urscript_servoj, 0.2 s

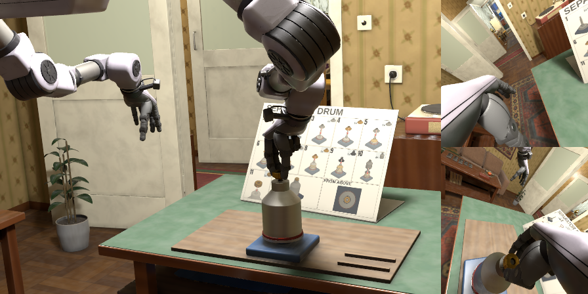R joints -34 47 117 52 -40 -20, 314 -382 197, 0 0 -100, 84 55 0, 26, tips 15 24 124, 22 65 126, 5 64 125, -12 42 56, -28 40 51. L joints 29 -14 63 163 56 -172, 635 25 223, 0 0 -100, -100 0 0, 96, tips 15 12 123, 26 -105 124, 5 -106 125, -16 -106 122, -40 -102 103. Torso joints 672. Base. Camera -1055 -567 575, 95 22 -22, 21 -98 -6
servoj([-0.5935, 0.8259, 2.0369, 0.9009, -0.6972, -0.3531]) # right
rq_move(186) # right
set_thumb([0.015, 0.024, 0.124]) # right
set_index([0.022, 0.065, 0.126]) # right
set_middle([0.005, 0.064, 0.125]) # right
set_ring([-0.012, 0.042, 0.056]) # right
set_little([-0.028, 0.040, 0.051]) # right
servoj([0.5096, -0.2389, 1.1004, 2.8536, 0.9799, -3.0093]) # left
rq_move(0) # left
set_thumb([0.015, 0.012, 0.123]) # left
set_index([0.026, -0.105, 0.124]) # left
set_middle([0.005, -0.106, 0.125]) # left
set_ring([-0.016, -0.106, 0.122]) # left
set_little([-0.040, -0.102, 0.103]) # left
set_torso([0.672])
set_base([0.000, 0.000, 0.0000])

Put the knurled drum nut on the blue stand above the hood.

servoj([-0.6146, 0.7467, 2.0572, 0.6596, -0.6994, -0.0903]) # right
rq_move(226) # right
set_thumb([0.018, 0.056, 0.113]) # right
set_index([0.021, 0.046, 0.119]) # right
set_middle([0.005, 0.052, 0.120]) # right
set_ring([-0.012, 0.043, 0.056]) # right
